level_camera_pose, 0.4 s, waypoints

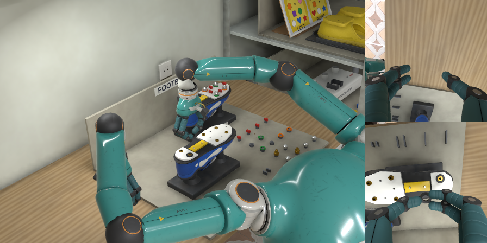R -18 878 1415, 1 100 0, -71 1 -70, 12, tips 0 -17 130, 12 13 131, -12 11 131. L -220 900 1137, 1 100 1, -82 0 58, 62, tips 0 40 145, 12 -39 146, -12 -39 147. Base. Camera 1076, -3 50 86, 100 5 0
R496720604501600500429501430012t500500500i500500500m500500500 L445725534501600501418500558062t500500500i500500500m500500500 B500500500

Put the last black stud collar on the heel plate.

R488728599500600500431500427000t500505497i500497498m500496498 L445725534501600501418500558063
